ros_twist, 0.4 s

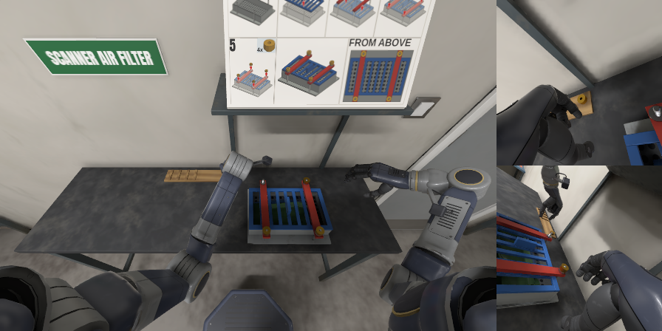R 453 -378 181, 21 31 -93, 53 76 38, 65, tips 15 7 124, 21 86 126, 4 87 125, -12 87 122, -28 89 109. L 539 46 114, -1 -1 -100, -95 -30 1, 24, tips 15 -19 124, 15 -74 126, 6 -44 74, -10 -40 66, -21 -39 59. Base. Head 0 49. Camera 111 -2 685, 66 0 -75, 0 -100 0

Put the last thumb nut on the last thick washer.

right_twist: {linear: {x: 0.000, y: 0.000, z: 0.000}, angular: {x: 0.00, y: 0.00, z: 0.00}}
right_gripper: {position: 0.064}
right_thumb: {thumb_x: 0.000, thumb_y: 0.000, thumb_z: 0.000}
right_index: {index_x: 0.000, index_y: 0.000, index_z: 0.000}
right_middle: {middle_x: 0.000, middle_y: 0.000, middle_z: 0.000}
right_ring: {ring_x: 0.000, ring_y: 0.000, ring_z: 0.000}
right_little: {little_x: 0.000, little_y: 0.000, little_z: 0.000}
left_twist: {linear: {x: 0.148, y: 0.072, z: -0.046}, angular: {x: 0.00, y: 0.00, z: 0.65}}
left_gripper: {position: 0.025}
left_thumb: {thumb_x: 0.000, thumb_y: 0.000, thumb_z: 0.000}
left_index: {index_x: 0.000, index_y: 0.000, index_z: 0.000}
left_middle: {middle_x: 0.000, middle_y: 0.000, middle_z: 0.000}
left_ring: {ring_x: 0.000, ring_y: 0.000, ring_z: 0.000}
left_little: {little_x: 0.000, little_y: 0.000, little_z: 0.000}
cmd_vel: {linear: {x: 0.000, y: 0.000}, angular: {z: 0.000}}
head: {pan: 0.00, tilt: 0.00}
